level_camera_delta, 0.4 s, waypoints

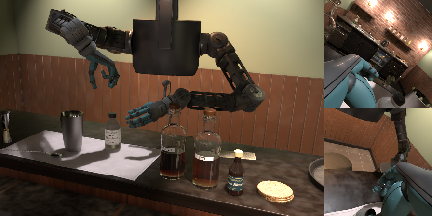R -213 269 1259, -1 100 1, 85 0 52, 46, tips 15 16 124, 24 78 125, 6 78 125, -10 40 66. L -108 379 1242, -95 30 -1, 0 4 100, 90, tips 15 6 124, 21 -99 126, 4 -99 125, -12 -99 121. Base. Camera 513, 1 27 96, 100 -3 0

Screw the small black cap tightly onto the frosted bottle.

done
